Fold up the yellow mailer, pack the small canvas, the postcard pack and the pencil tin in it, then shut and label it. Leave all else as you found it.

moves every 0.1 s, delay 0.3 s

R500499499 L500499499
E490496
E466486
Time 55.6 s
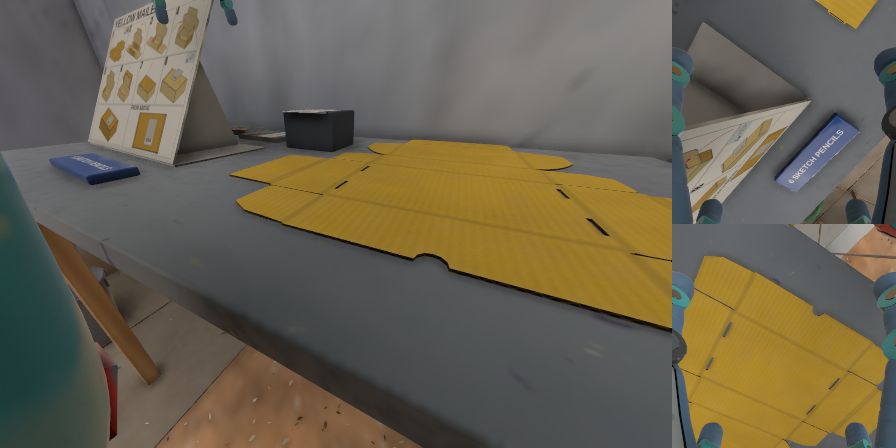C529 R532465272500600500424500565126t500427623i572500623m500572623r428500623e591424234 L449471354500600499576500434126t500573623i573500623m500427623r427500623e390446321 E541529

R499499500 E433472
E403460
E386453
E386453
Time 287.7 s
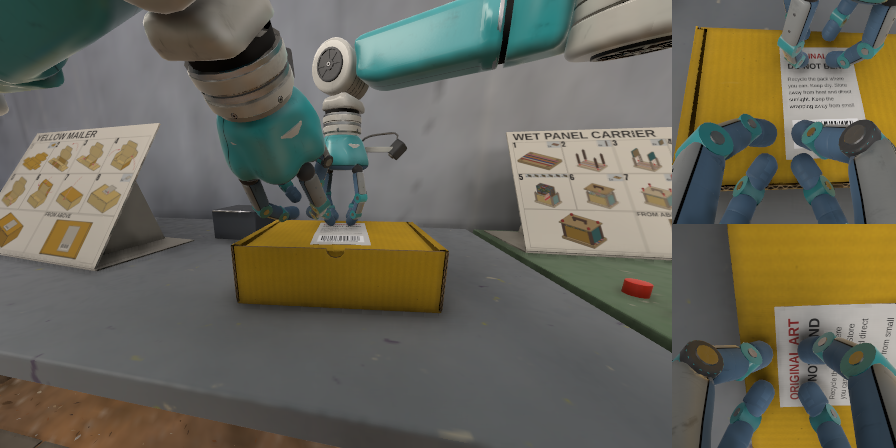C512 R504514346500600503423502436029t500481623i521500625m500523625r482500623e561462301 L487505319510568573571444543018t500516623i515500623m500485623r484500623e415474300 E500512

R500510492m500497499 L448491508486483499500t500504500i505500500m500496500r496500500e463485478
R499507489 L458496506487487499500t500513500i513500500m500487500r487500500e473498484
R499505483 L471498505491490499500t500515500i516500500m500484500r484500500e482501489
R499504479i501500501 L486498503495494499500i512500500
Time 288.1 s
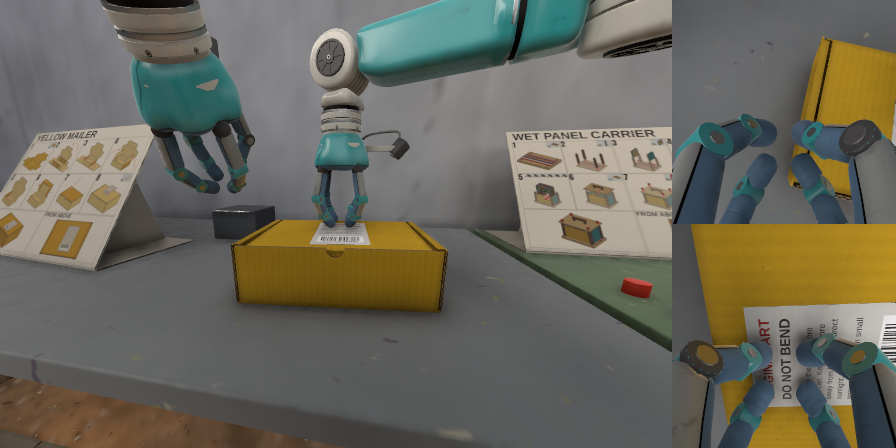C512 R503515342500600504423502436025t500481623i519500623m500520623r482500623e564462302 L463499323490580560558456568018t500516623i516500623m500484623r484500623e398459292 E500512

R499504477t500500501r499500501 Lr493500500
R498504478m500503501e508497499 L500499500
R498504478
R498505478i502500501m500503501 L500499499
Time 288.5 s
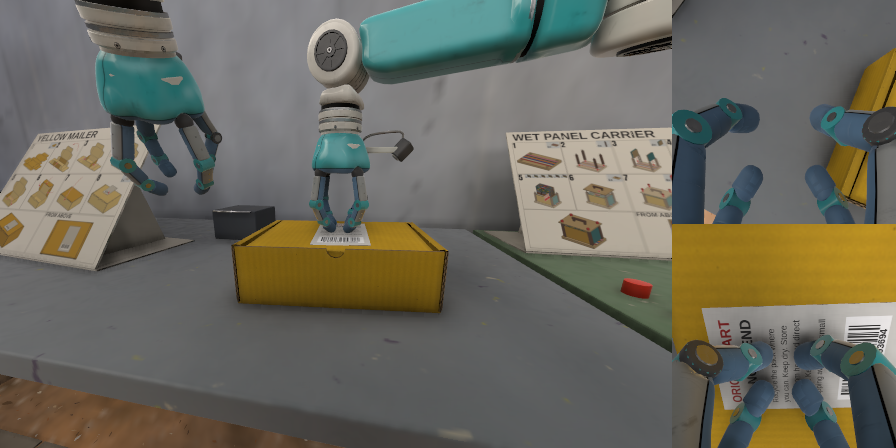C512 R503516335500600504423503436022t500481623i517500622m500517622r482500623e567461302 L452498324485587548547464580048t500531623i530500623m500470623r470500623e389458287 E500512

R499503480i503500501m500503501
R501492487
R505481494t500495500i507500501m500507501r495500500
R520476496t500487500i513500500m500513500r488500500
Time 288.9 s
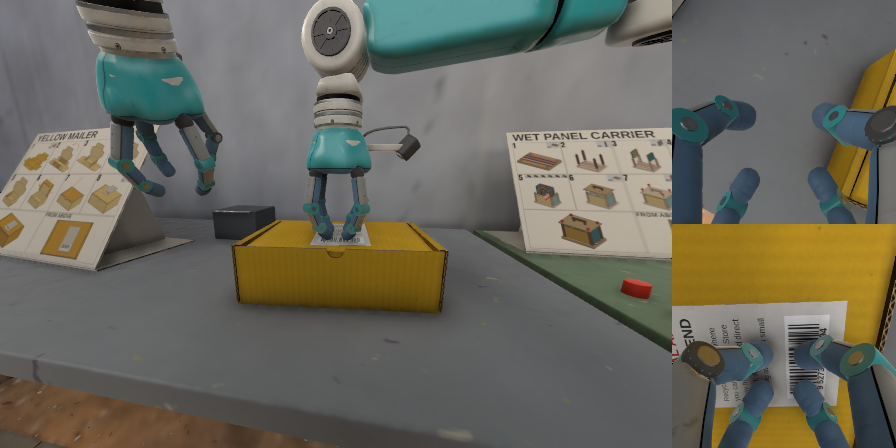C512 R502516326500600504423503436023t500482623i518500623m500518623r481500623e570459301 L452499324485586548548464580050t500532623i531500623m500468623r468500623e389458287 E500512

R536478493t500483500i516500500m500516500r483500500e536488494
R547481492e546487490
R549482492
R550482492
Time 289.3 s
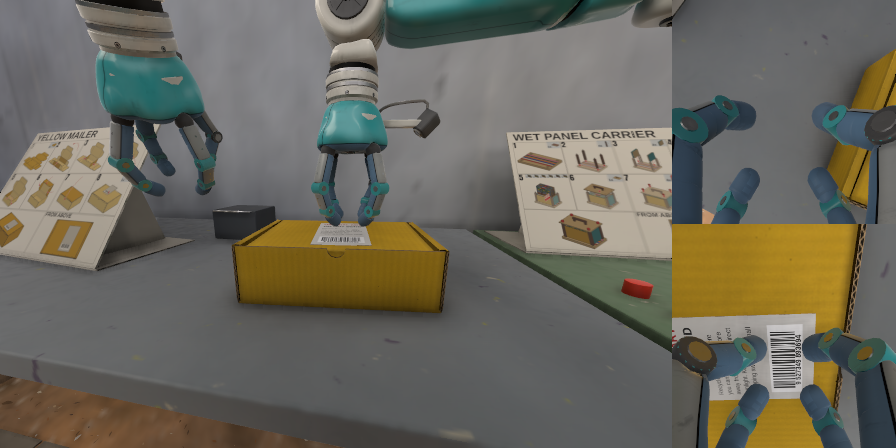C512 R508509324500600504423503436040t500473623i527500623m500527624r474500623e575456300 L452499324485586548548464580050t500532623i531500623m500468623r468500623e389458287 E500512

R551482491
R551483492
R548484492e540494476
R539487493e530494479
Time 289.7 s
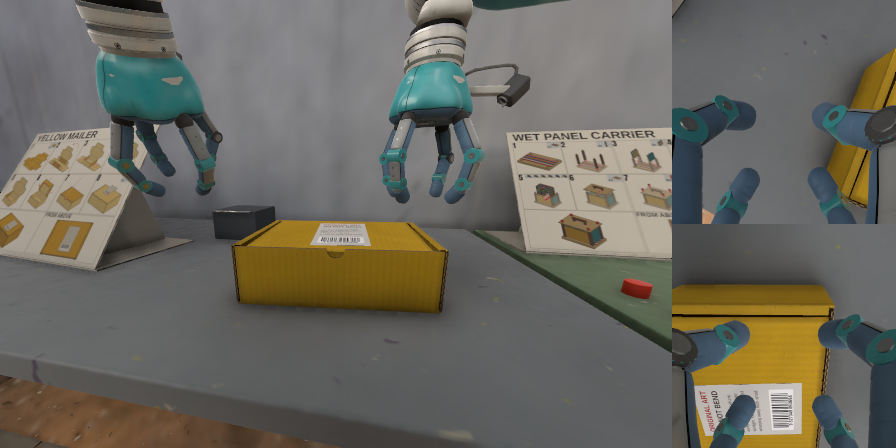C512 R530501320500600504423503436059t500464623i536500624m500536624r464500623e595452295 L452499324485586548548464580050t500532623i531500623m500468623r468500623e389458287 E500512

R527489495e521496484
R514494497
hold
hold
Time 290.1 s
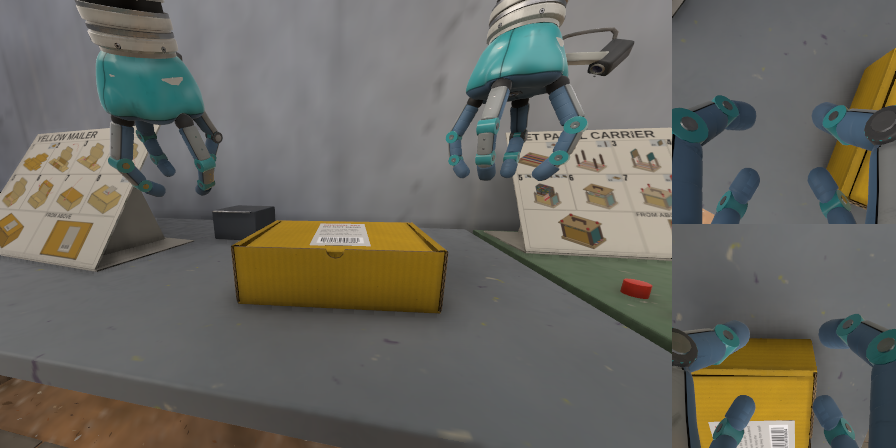C512 R550495317500600504423502436060t500464623i537500624m500537624r463500623e614449284 L452499324485586548548464580050t500532623i531500623m500468623r468500623e389458287 E500512

hold
hold
hold
L500498498
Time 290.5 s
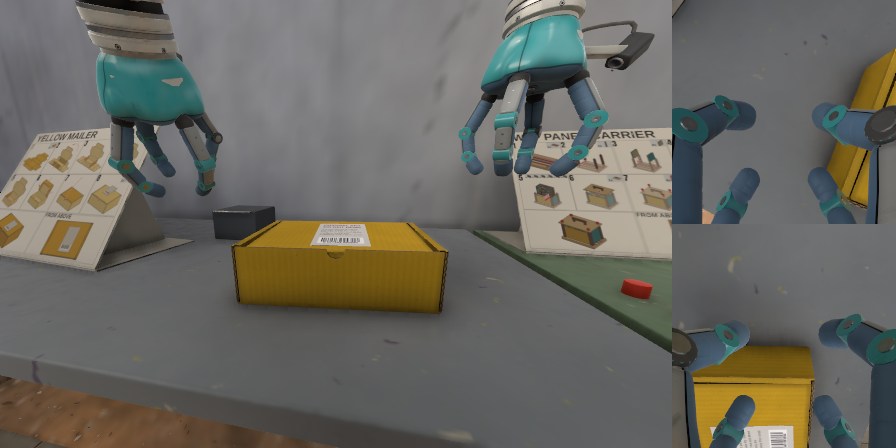C512 R551495317500600504423503436060t500464623i537500624m500537624r463500623e615449283 L452499324485586548548464580050t500532623i531500623m500468623r468500623e389458287 E500512

hold
hold
hold
hold
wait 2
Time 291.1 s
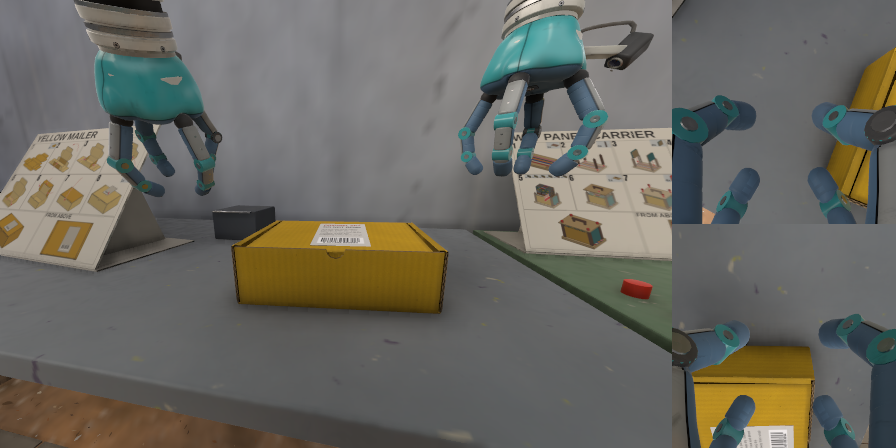C512 R551495317500600504423503436060t500464623i537500624m500537624r463500623e615449283 L452499324485586548548464580050t500532623i531500623m500468623r468500623e389458287 E500512

hold
hold
hold
hold
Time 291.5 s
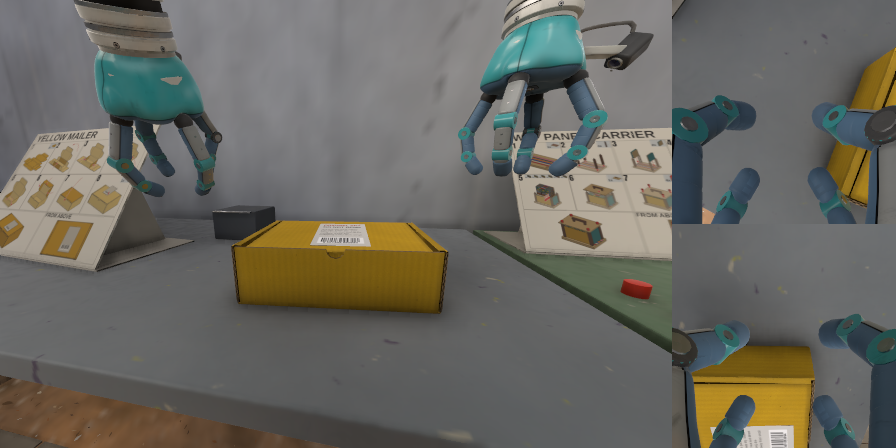C512 R551495317500600504423503436060t500464623i537500624m500537624r463500623e615449283 L452499324485586548548464580050t500532623i531500623m500468623r468500623e389458287 E500512

hold
hold
hold
hold
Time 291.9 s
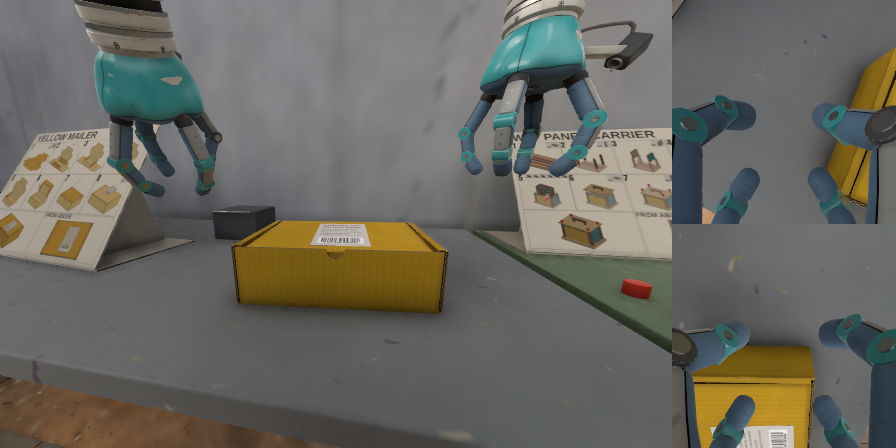C512 R551495317500600504423503436060t500464623i537500624m500537624r463500623e615449283 L452499324485586548548464580050t500532623i531500623m500468623r468500623e389458287 E500512

done
